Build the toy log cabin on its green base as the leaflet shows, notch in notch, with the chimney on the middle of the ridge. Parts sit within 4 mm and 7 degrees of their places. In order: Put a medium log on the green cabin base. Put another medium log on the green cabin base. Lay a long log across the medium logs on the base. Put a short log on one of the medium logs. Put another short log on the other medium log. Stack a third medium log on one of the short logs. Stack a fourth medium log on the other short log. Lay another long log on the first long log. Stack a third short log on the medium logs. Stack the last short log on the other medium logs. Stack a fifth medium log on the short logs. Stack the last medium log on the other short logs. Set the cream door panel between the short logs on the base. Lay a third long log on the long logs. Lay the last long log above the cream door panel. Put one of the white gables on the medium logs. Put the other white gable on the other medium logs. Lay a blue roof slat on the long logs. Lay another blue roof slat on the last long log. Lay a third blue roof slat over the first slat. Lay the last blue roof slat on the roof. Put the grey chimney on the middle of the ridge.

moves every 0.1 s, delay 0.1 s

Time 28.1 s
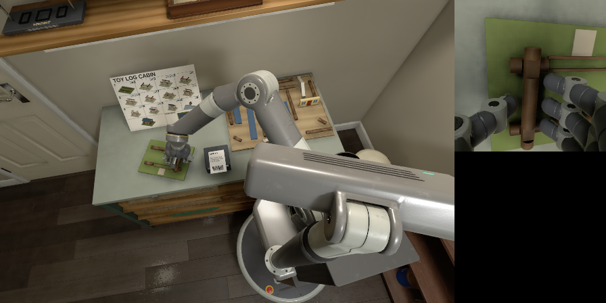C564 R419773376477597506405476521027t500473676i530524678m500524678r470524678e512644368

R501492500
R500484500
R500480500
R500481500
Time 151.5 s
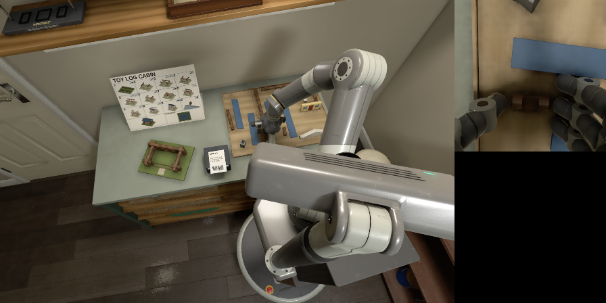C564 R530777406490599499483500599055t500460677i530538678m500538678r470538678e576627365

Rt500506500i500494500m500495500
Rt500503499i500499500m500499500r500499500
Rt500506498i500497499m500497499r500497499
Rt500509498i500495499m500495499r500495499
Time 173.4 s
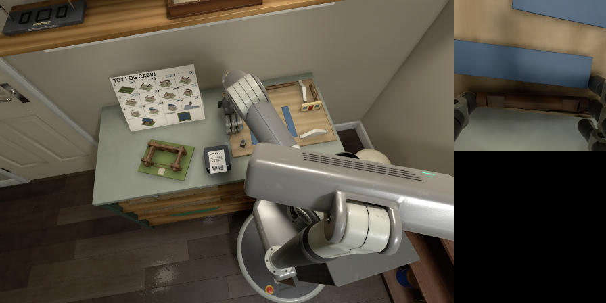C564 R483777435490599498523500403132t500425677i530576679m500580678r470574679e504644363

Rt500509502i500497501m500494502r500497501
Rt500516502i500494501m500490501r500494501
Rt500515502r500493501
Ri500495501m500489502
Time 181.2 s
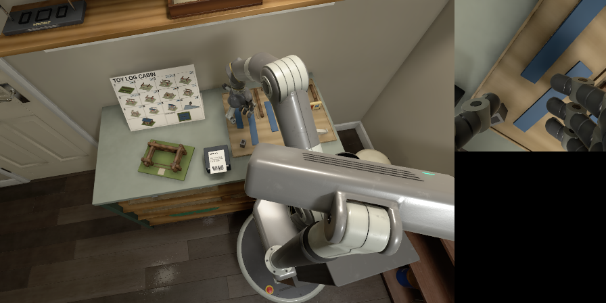C564 R500755427501600494574504567052t500453676i530530678m500529678r470530678e527624359

R554500532501513500500t500513499i500496500e525507515
R555500533501513501500t500513499m500498500e526509517
R555500533501514501500t500503499m500498500r500498500e524511516
R555500533501513501500t500505498i500496499m500496499r500496499e523513516
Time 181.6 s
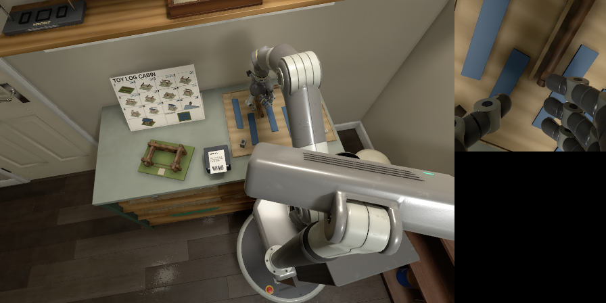C564 R525755442498600494587504550036t500467676i530526678m500526678r470526678e538627366

R554500533501513501500t500501500i500499500m500499500r500500499
R555500533501513501500t500506499i500498499m500498499r500498499
R554500532501512501500t500510498i500496499m500497499r500497499
R555500532502511500500t500500501i500501500m500501500r500501500
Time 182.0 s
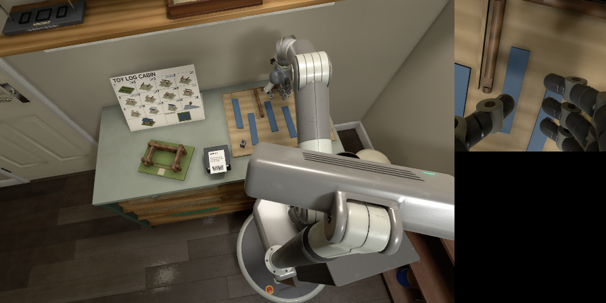C564 R549755458496600496595506532030t500471675i530524678m500524677r470524677e548635374

R554501532502511500500t500502500i500499500m500499500r500499500
R553503532501510501500t500498502i500504501m500503501r500503501
R552506531501509501500i500503501
R545511527502507500500
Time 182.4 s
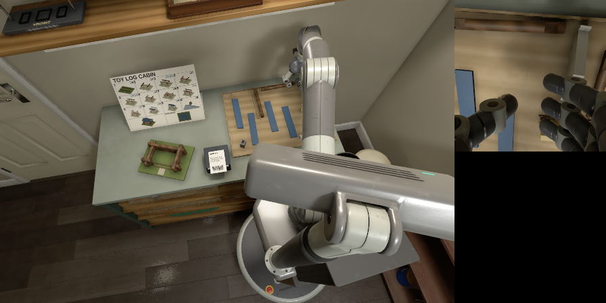C564 R570755471494600497598506517027t500473675i530523677m500523677r470523677e559648383

R535516521502506500500
R520520512
R508520505
R501512501
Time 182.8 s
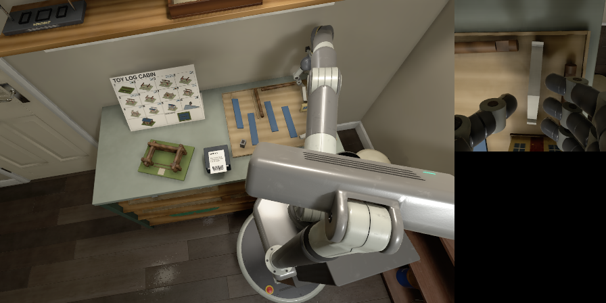C564 R586763480493600499599507509030t500472676i530526678m500525678r470525678e568664389

hold
hold
hold
R500510498
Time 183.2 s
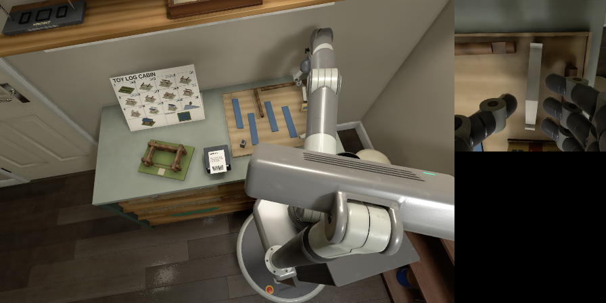C564 R586765480494600500599506509030t500472676i530526678m500525678r470525678e568665390

R501520497
R501523498
R500519500
R500511500
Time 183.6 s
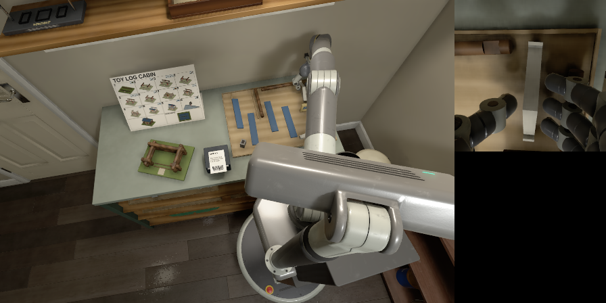C564 R586773480494600499599506509030t500472676i530526678m500525678r470525678e568668390

R500504500
hold
Rt500505500i500495500m500496500r500496500
Rt500508500i500493500m500493500r500493500
Rt500505498i500497499m500498499r500498499
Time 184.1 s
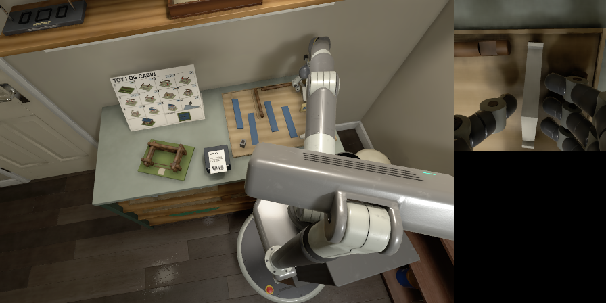C564 R586775480494600500599506509029t500473676i530525678m500525678r470525678e568670391

Rt500503500i500497500m500498500r500498500
Rt500505500i500495500m500496500r500496500
Rt500504501i500496501m500496501r500496501
Rt500505500i500495500m500496500r500496500
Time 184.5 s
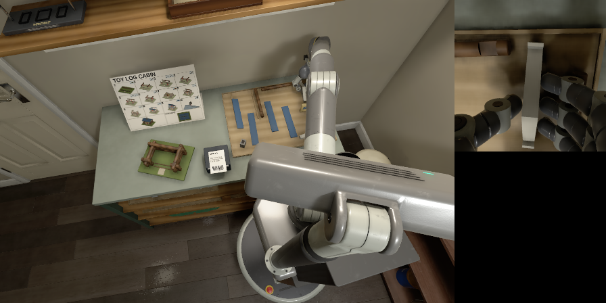C564 R586775480494600500599506509018t500479676i530519678m500520678r470520678e568670391

Rt500503499i500498499m500499500r500499500
Rt500509496i500495497m500496498r500496498
Rt500514494i500492497m500493497r500493497
hold
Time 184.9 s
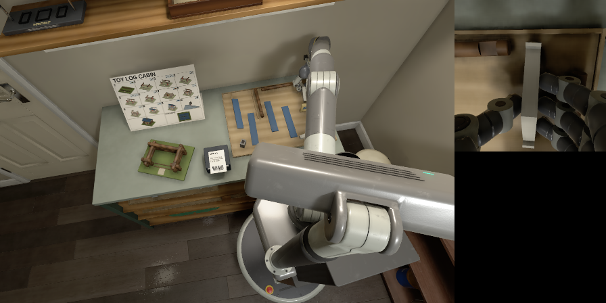C564 R586775480494600500599506509014t500481676i530517678m500518678r470518678e568670391

Rt500514494i500492497r500492497
Rt500515494i500491497m500493497
hold
Rm500492497
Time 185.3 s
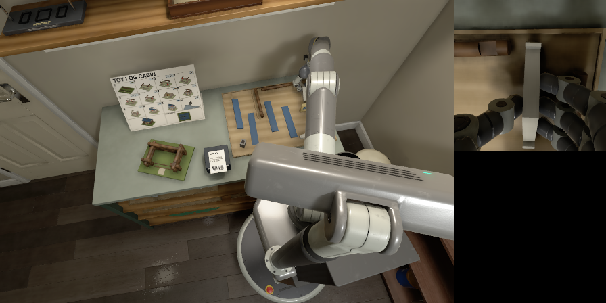C564 R586775480494600500599506509012t500482675i530517678m500517678r470518678e568670391

R500497499r500491497
R500486499
R498472498500500499500
R491460491500500497500
R482457482500500496500
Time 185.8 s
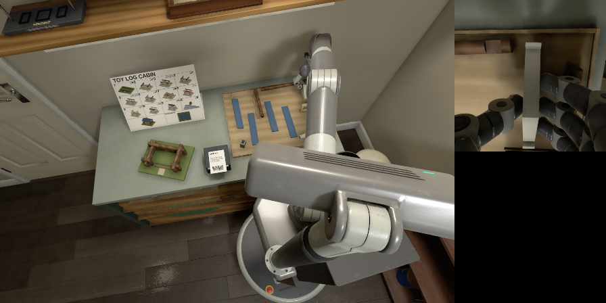C564 R586769479494600500599506509012t500482675i530517678m500517678r470518678e568665389

R472473472500500496500
R467494466499500496500e477459480
R471513472499500497500e482477488
R481526481499500498500
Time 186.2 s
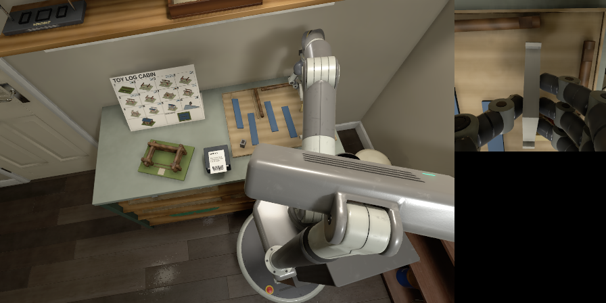C564 R577757470499600501600501509012t500482675i530517678m500517678r470518678e558644381

R490529490
R496523497
R499513499500500499500
hold
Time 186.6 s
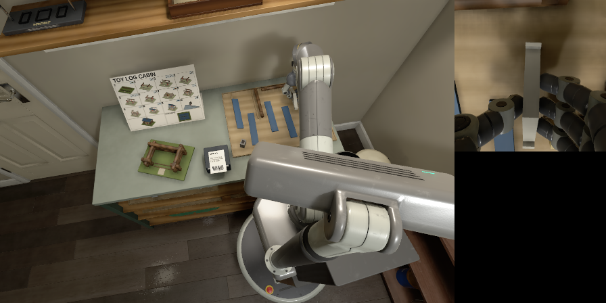C564 R570767463502600500600498509012t500482675i530517678m500517678r470518678e554645381

hold
hold
R500509499500501502500
R499517499500502503500
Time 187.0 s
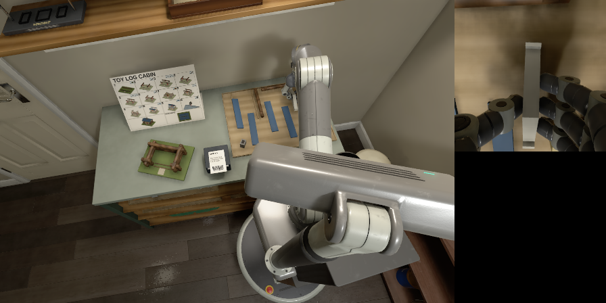C564 R570769463503600500600497509012t500482675i530517678m500517678r470518678e554645382

R500514500
R499506500
R499502500501500500500
hold
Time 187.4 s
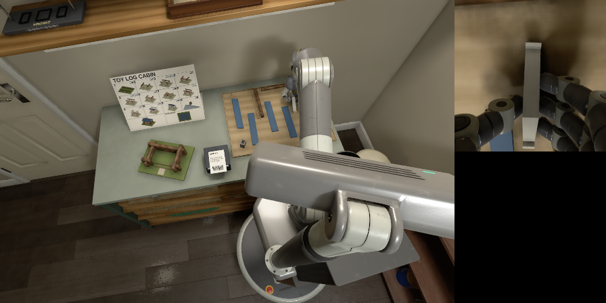C564 R569775462500600500600500507012t500482675i530517678m500517678r470518678e555648383

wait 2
Rt500511495i500493497m500494498r500493497
Rt500504498i500498499m500498499r500498499
Rt500499500i500501500m500501500r500501500
Rt500498500i500502500m500502500r500502500
Rt500497500i500503500m500503500r500503500
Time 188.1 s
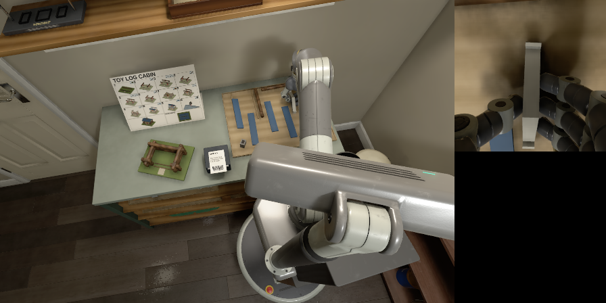C564 R569775462500600501600500507013t500482675i530518678m500518678r470518678e555648383

Rt500496500i500504500m500504500r500504500
Rt500491500i500507500m500507500r500507500
Rt500493500
hold
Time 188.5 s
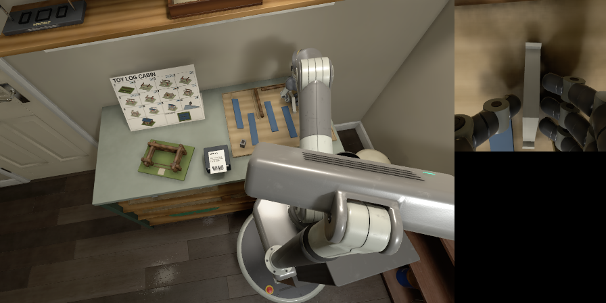C564 R569775462500600501600500507026t500475675i530524678m500524678r470524678e555648383

hold
R500498499
R500490499
R500481500
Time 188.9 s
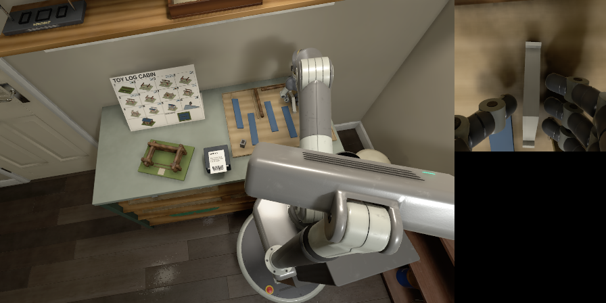C564 R569774462500600501600500507031t500472675i530526678m500526678r470527678e555648383

R500477501
R500479500
R500488500
hold
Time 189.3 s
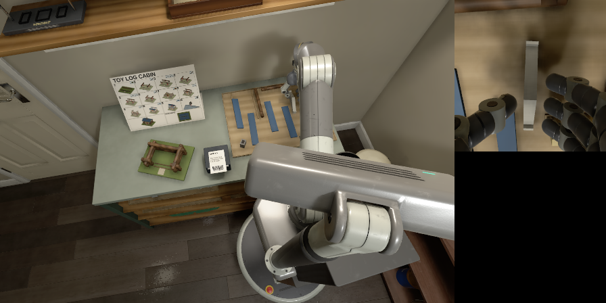C564 R569765462500600501600500507031t500472675i530526678m500526678r470527678e555643380

R500500500
hold
hold
hold
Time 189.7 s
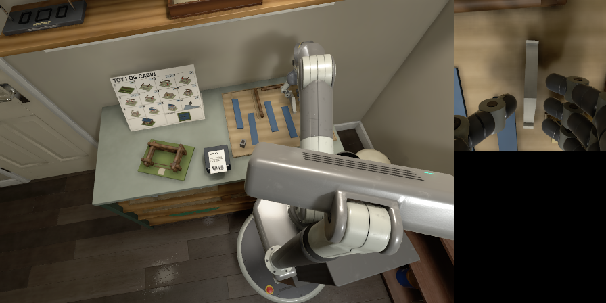C564 R569765462500600501600500507031t500472675i530526678m500526678r470527678e555642380

R511492505t500501500i500499500
R525484509500499500500t500506498i500496499m500497499r500497499
R543487515500498500500t500501500i500499500m500499500r500499500
R556497520499497500500t500507498i500496499m500496499r500496499
